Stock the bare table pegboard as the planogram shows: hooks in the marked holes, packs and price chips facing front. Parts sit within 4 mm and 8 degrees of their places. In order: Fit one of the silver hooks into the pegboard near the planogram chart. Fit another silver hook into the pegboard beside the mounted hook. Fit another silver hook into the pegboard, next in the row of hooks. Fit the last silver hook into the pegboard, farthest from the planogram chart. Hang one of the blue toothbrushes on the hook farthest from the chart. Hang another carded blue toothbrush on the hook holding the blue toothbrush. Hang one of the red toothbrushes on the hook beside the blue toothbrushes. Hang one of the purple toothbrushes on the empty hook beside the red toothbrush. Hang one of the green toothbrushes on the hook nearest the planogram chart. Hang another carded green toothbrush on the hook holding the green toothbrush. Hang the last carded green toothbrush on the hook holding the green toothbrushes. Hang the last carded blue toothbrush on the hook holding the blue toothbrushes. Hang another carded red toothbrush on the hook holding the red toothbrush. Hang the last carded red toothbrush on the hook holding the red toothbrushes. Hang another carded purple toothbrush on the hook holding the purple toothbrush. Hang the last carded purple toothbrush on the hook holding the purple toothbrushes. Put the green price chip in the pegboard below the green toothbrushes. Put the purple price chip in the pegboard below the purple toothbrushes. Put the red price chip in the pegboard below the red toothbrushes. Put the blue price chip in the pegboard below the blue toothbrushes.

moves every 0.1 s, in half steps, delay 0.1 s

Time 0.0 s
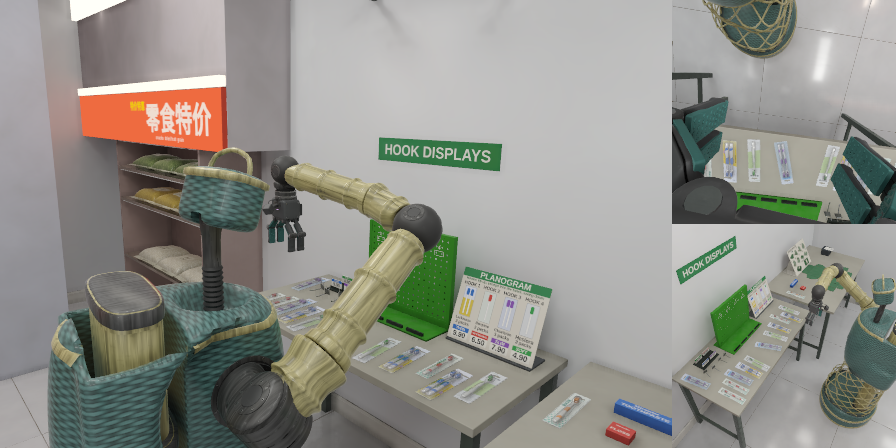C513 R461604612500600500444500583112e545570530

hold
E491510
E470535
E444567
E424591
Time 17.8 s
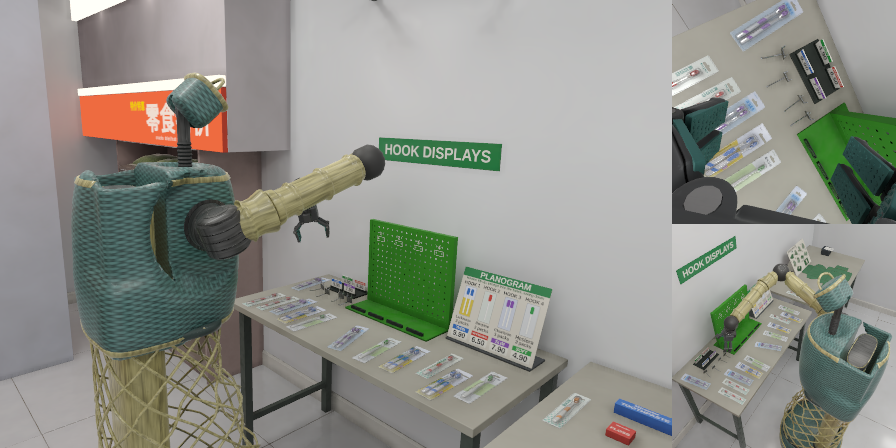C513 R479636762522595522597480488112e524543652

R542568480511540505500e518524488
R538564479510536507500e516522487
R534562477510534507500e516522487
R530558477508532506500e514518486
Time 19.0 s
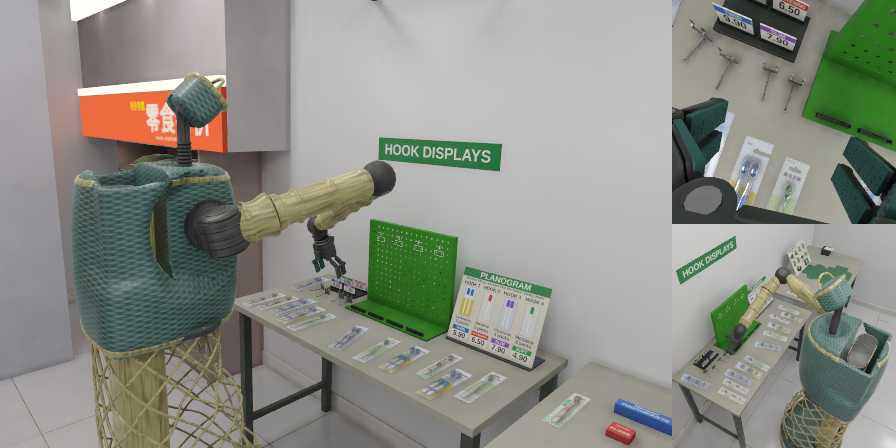C513 R497670749525594523571499429112e532555644

R504510493502506501500
R502504497
hold
hold
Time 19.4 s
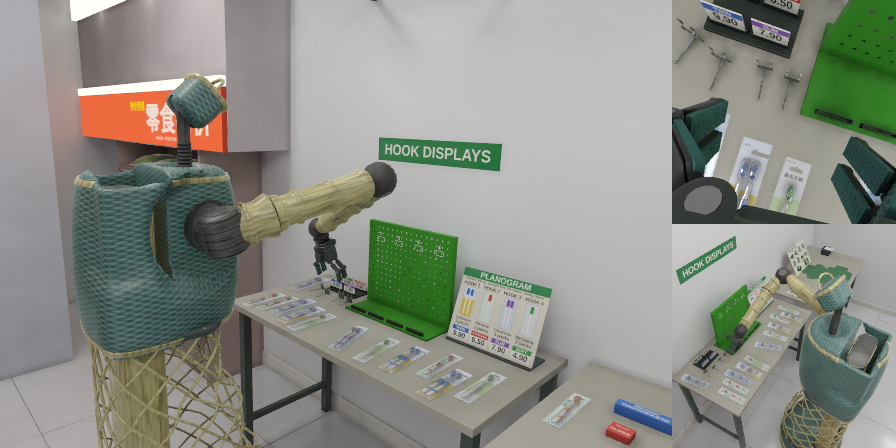C513 R498671748525594523569500427112e533556643

hold
R506508506
R513520513500500500460
R523538523500500500460
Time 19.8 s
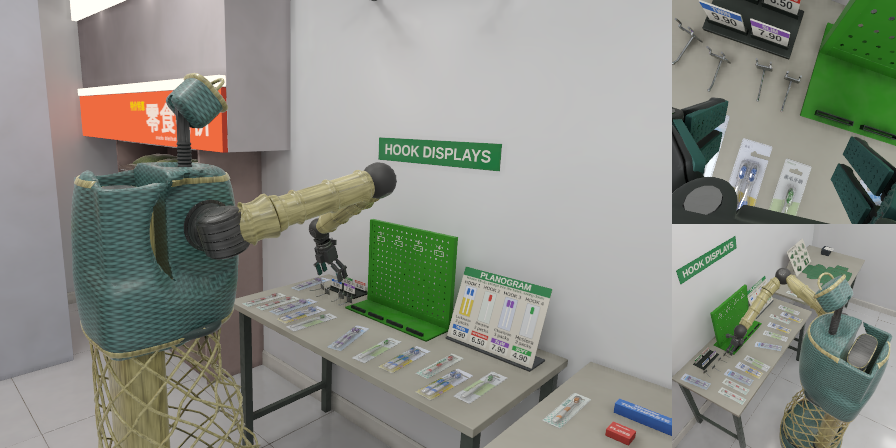C513 R499673749525594523569500427110e533558644

R534552532500500500460
R537562534500500500460
R537562532501500498473
R523546523
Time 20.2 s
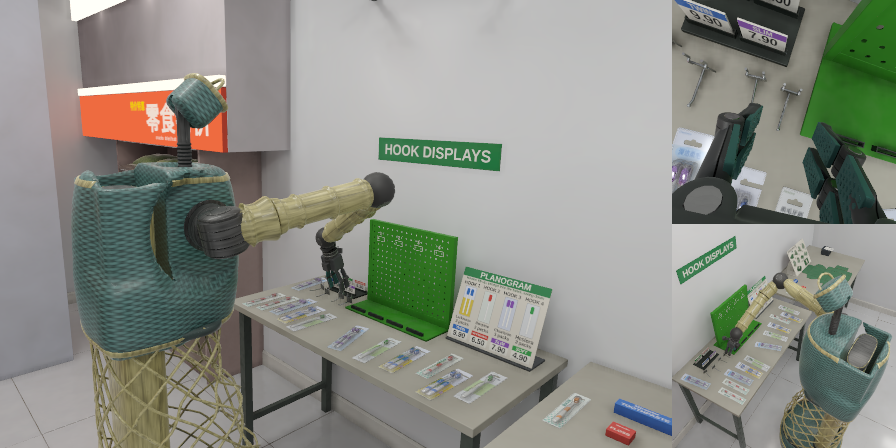C513 R507686756525594523568500427045e532568650

R513528513
R507512504
R502504501
hold
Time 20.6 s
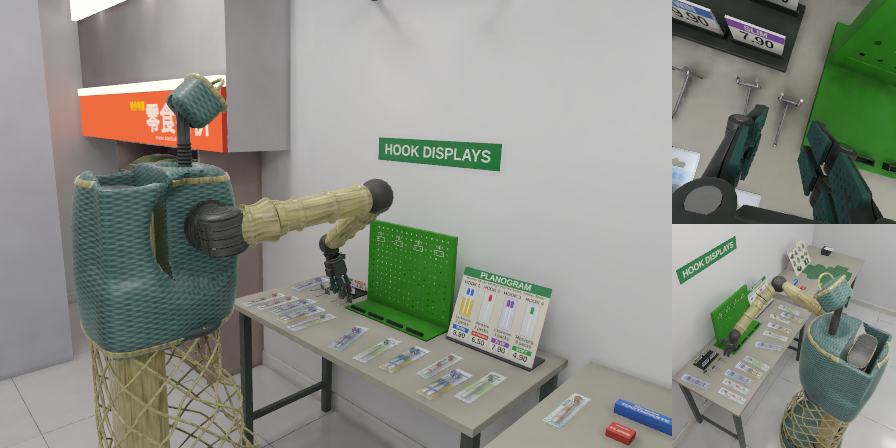C513 R509690758525594523569500427045e532571651

hold
R502506501500500500472
R504514505
R506526509500502500500
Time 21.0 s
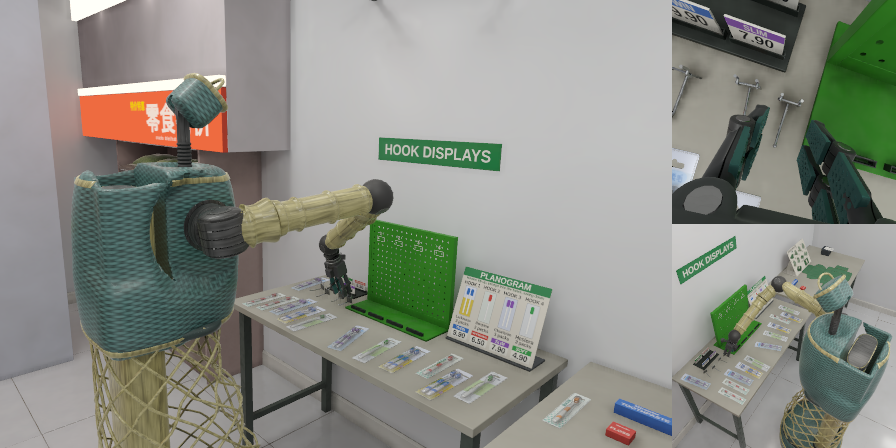C513 R509691758525594523569500427035e532571651

R511532512
R513524516
R515512517
R516506515
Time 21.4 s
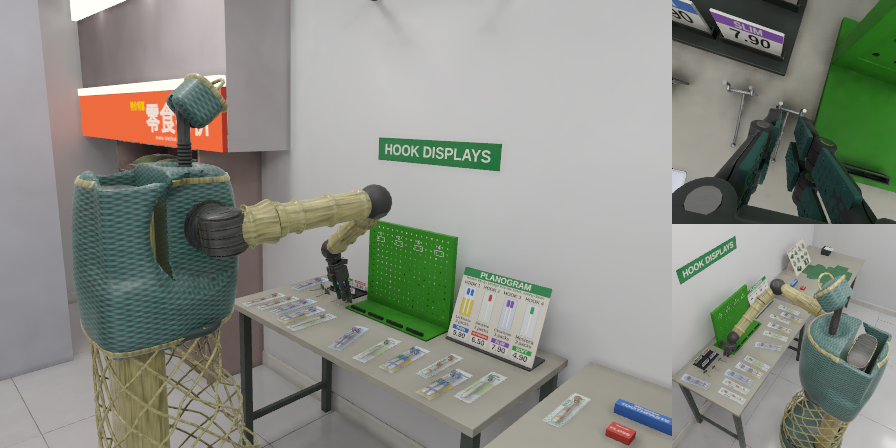C513 R512697762525594523568500427017e531576654

R516506515
R516506515502502501500
R514508514
R512506511501500498500
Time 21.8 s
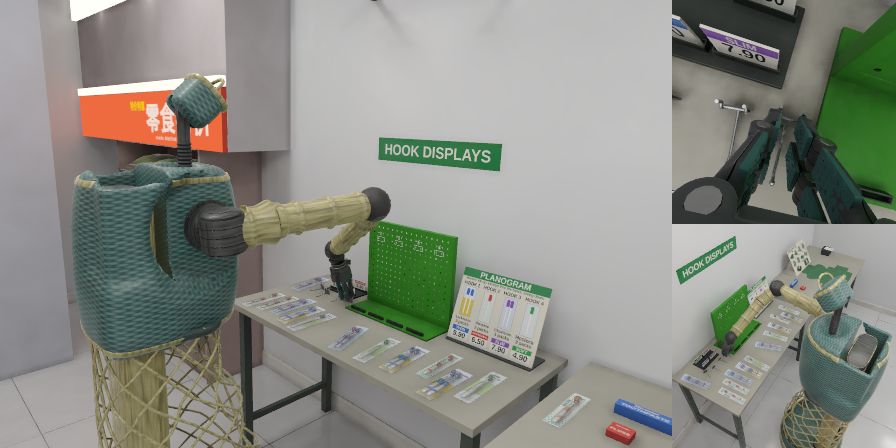C513 R515698765525594523567500426017e530578655

R506504506502500497500
R498498496511500488500
R488494489519500479521
R484494487519500479500
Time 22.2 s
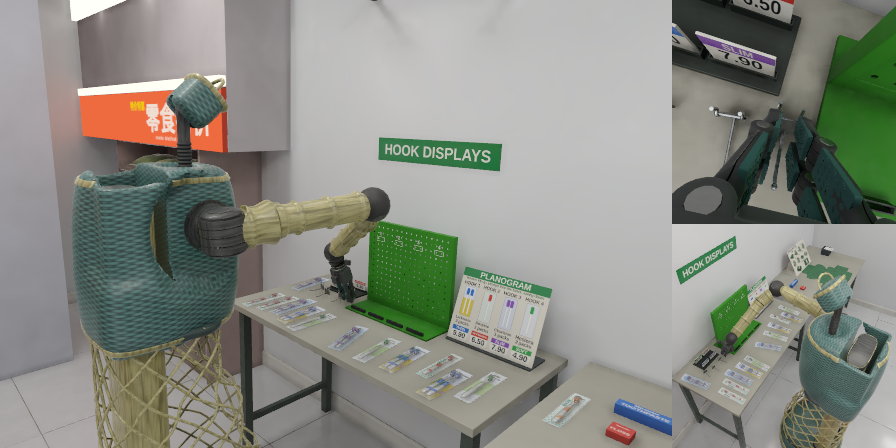C513 R516699765531591528567500426017e530578656

R486496488515500484500
R492498494508500491500
R498500499502500497500
R500500500
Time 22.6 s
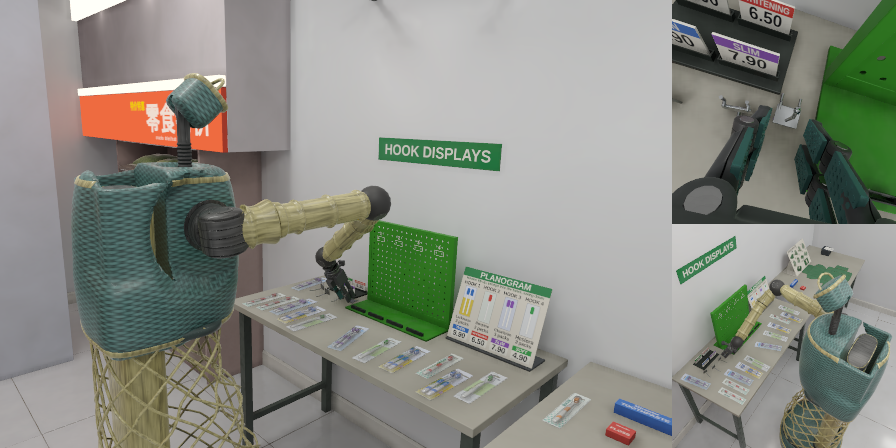C513 R513698763540584536567500426038e530577655

hold
hold
hold
R502504501500500500476
R503506502
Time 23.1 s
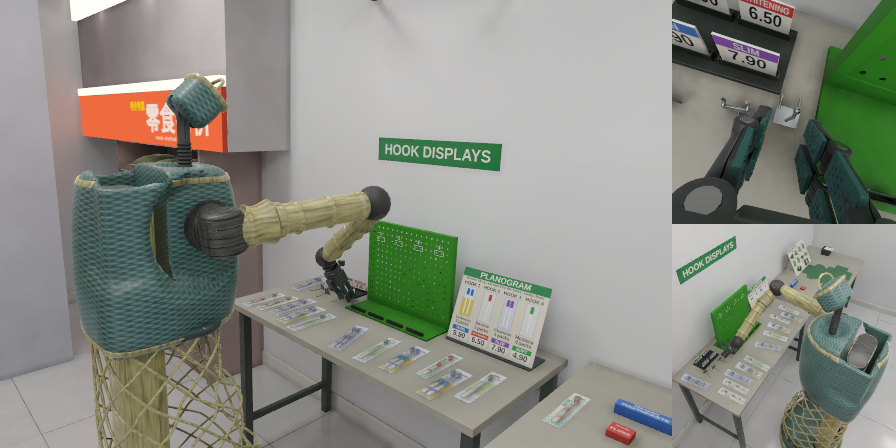C513 R514698763540584536567500426032e530577655

R503508502
R505506503497500501500
hold
R500500500500500500500
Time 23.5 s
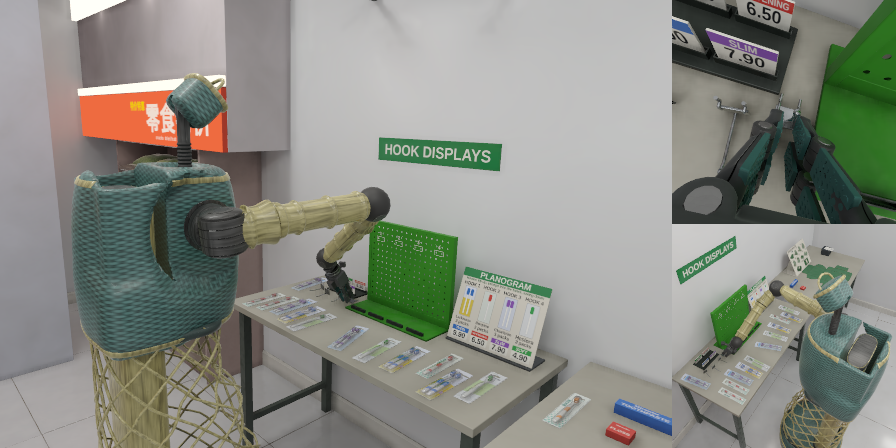C513 R515699764539585535567499426014e530578656

R498500499
R500500500500500500486
hold
hold
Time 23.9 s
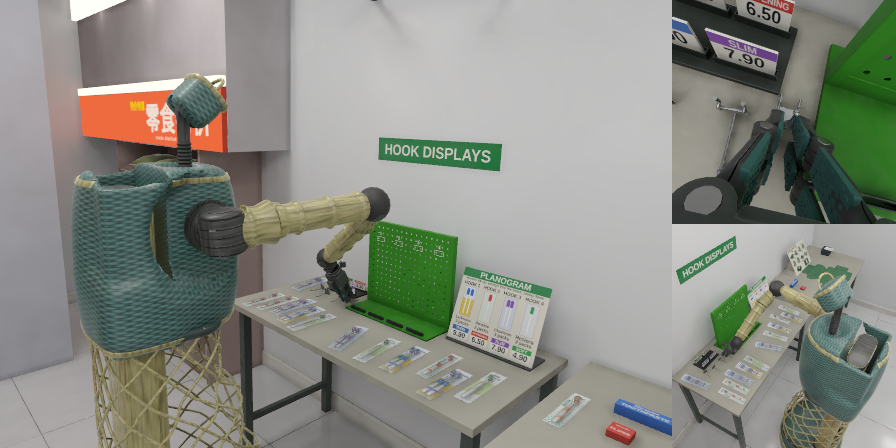C513 R515700764539585535567500426003e530578656

hold
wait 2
R498492499
R499482497
R506460492
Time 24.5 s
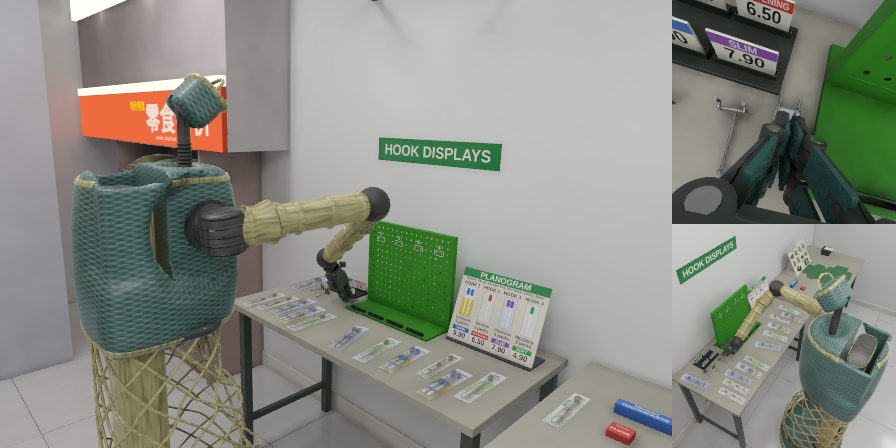C513 R514698764539585536568500426002e530577655

R512440482501500498500
R523426462504500498500
R532418444504500498500
R545420429502500497500
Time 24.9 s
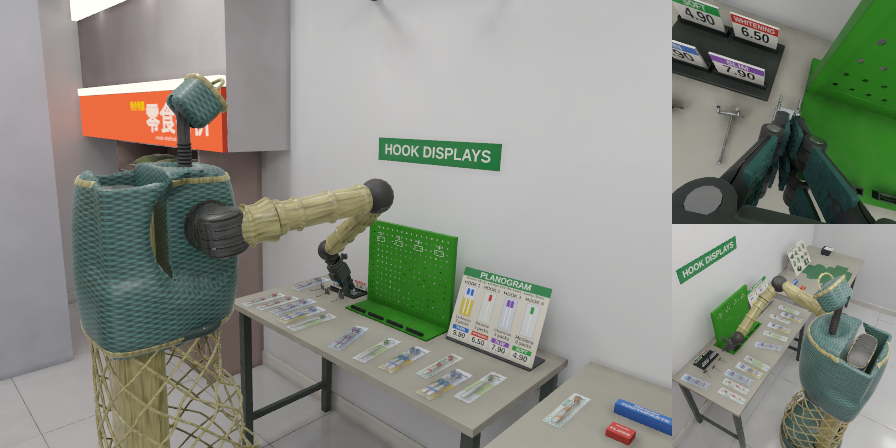C513 R518685758541583537567500426002e534565644

R551428419502500497500
R555436417502500497500
R557438413502500497500
R559442412502500497500
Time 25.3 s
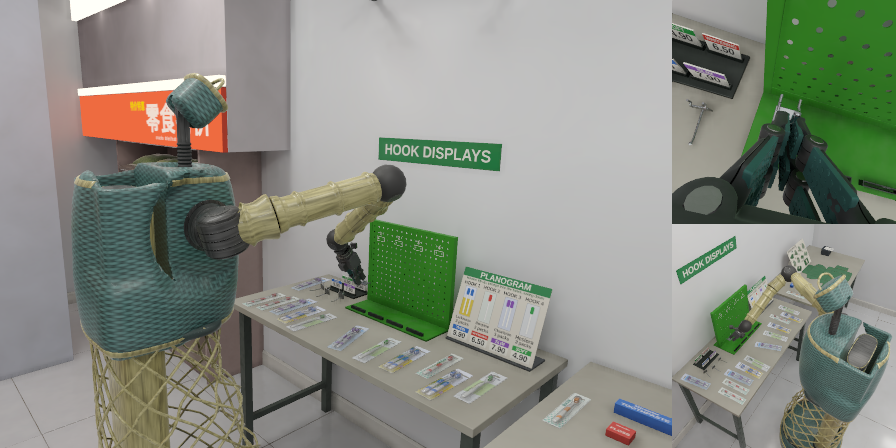C513 R528671743542582539568500426002e539556628

R561444411502500497500
R564446411502500497500
R563448412502500497500
R565448413502502497500
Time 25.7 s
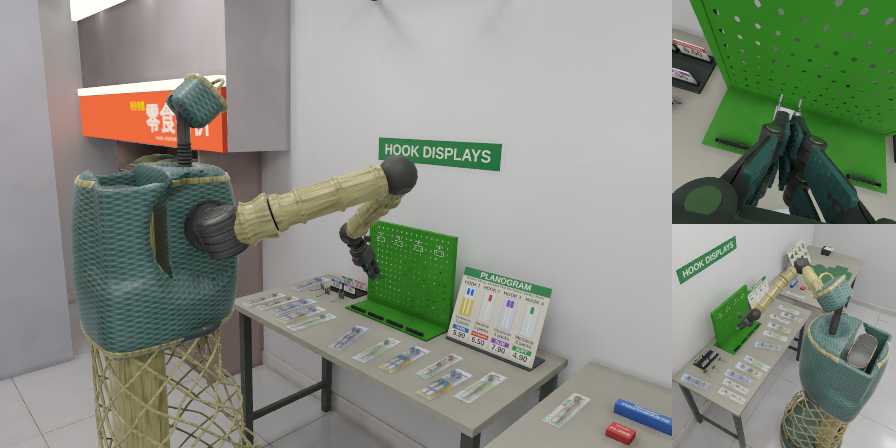C513 R541659723544580541568500427002e543547602

R566448414502502497500
R570448417502500497500
R572448421503500495500
R578446427
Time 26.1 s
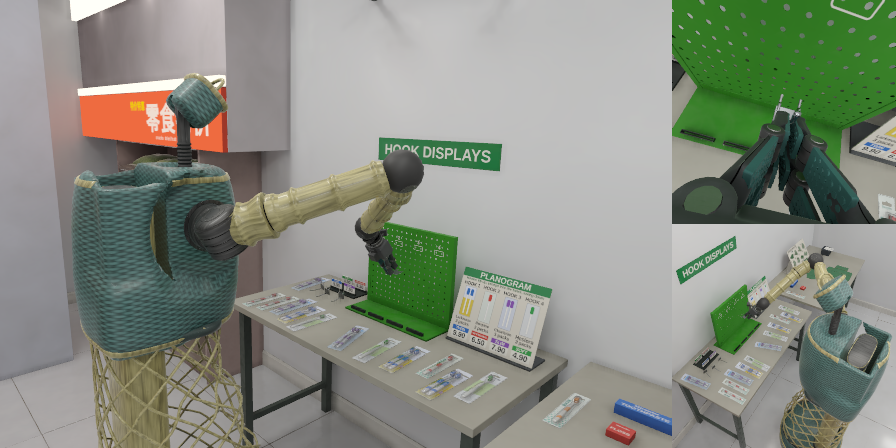C513 R555647704546578543568500427002e541542576

R582446434502500497500
R583448454502500497500
R579452475502500497500
R566462498501502496500
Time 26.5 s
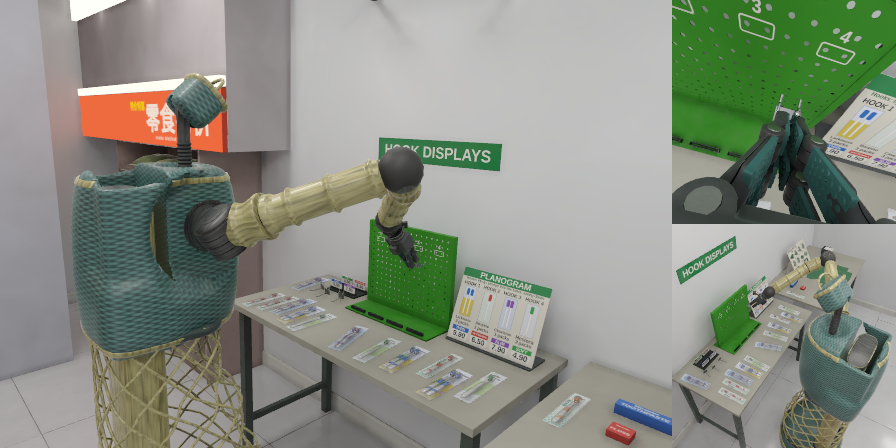C513 R573636690548575545568501427002e537539557

R547472512
R528484516
R514492512
hold
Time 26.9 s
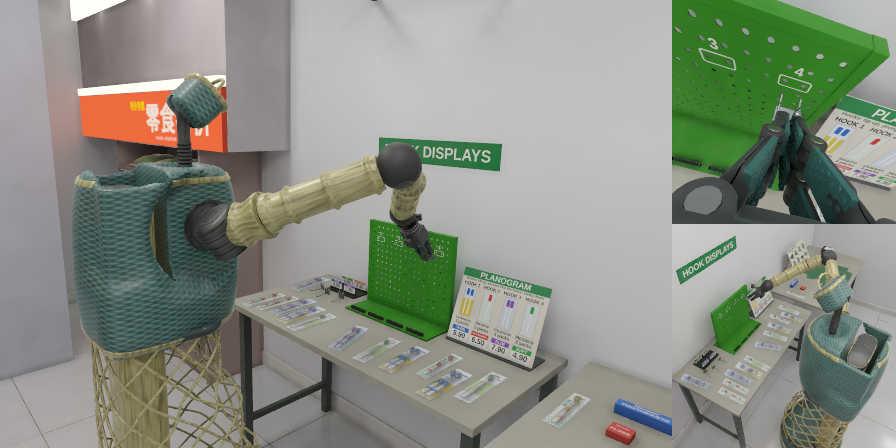C513 R584630691549575545568500426002e536536558

R499498502
hold
hold
hold
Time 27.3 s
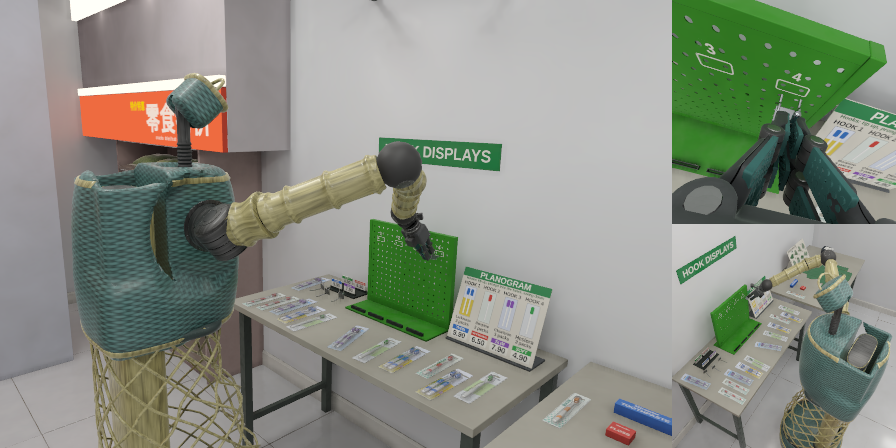C513 R585629692549574545568500426002e536536558

R499500502
hold
R499500504
R501498506
R504498508502502501500
